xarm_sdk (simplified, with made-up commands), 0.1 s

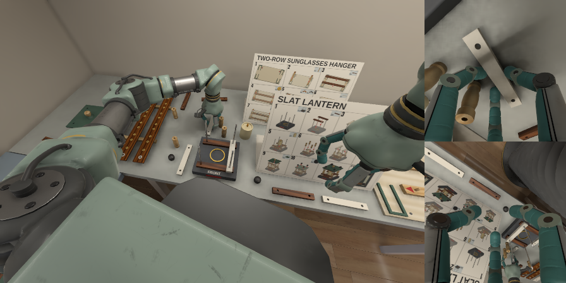R 330 -150 1070, 0 0 -100, -30 96 0, 48, tips 0 -32 147, 28 16 147, -28 16 147. L 562 243 815, 0 0 -100, -20 98 0, 31, tips 0 24 147, 19 -12 147, -22 -13 147. Base. Head 24 54. Camera 93 30 1377, 53 24 -81, 41 -91 0
right.set_servo_cartesian([330.5, -150.4, 1070.3, 179.8, -0.2, -162.8])
right.set_gripper_position(288)
right.move_thumb(0.0, -31.9, 146.8)
right.move_index(27.7, 16.3, 146.9)
right.move_middle(-27.8, 16.2, 146.7)
left.set_servo_cartesian([562.4, 243.0, 815.4, 180.0, -0.1, -168.7])
left.set_gripper_position(187)
left.move_thumb(0.0, 23.6, 147.3)
left.move_index(18.6, -11.7, 147.2)
left.move_middle(-21.7, -13.0, 146.8)
base.move(0.0, 0.0, 0.0)
head.move(24.4, 53.9)

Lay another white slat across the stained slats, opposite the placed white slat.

right.set_servo_cartesian([330.7, -150.1, 1070.3, 179.8, -0.2, -162.8])
right.move_thumb(0.0, -32.7, 147.4)
right.move_index(28.0, 16.5, 147.0)
right.move_middle(-27.9, 16.3, 147.0)
left.set_servo_cartesian([562.3, 243.7, 830.9, 180.0, -0.2, -169.7])
left.set_gripper_position(104)
left.move_thumb(0.0, 15.6, 144.3)
left.move_index(12.6, -6.7, 144.2)
left.move_middle(-14.7, -9.0, 143.8)
